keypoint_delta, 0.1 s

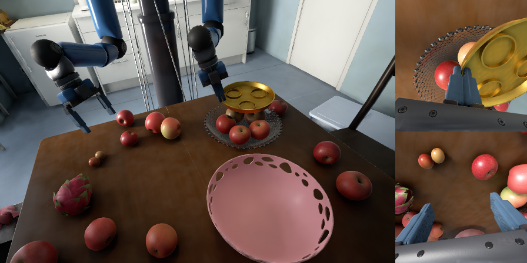R -342 391 532, 38 90 -20, 47 0 88, 94. L 63 422 679, 32 94 -11, 94 -30 15, 4. Base. Camera 544, -4 65 76, 100 6 0

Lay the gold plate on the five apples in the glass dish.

R500500500 L483505463493500489501497495 B500500500
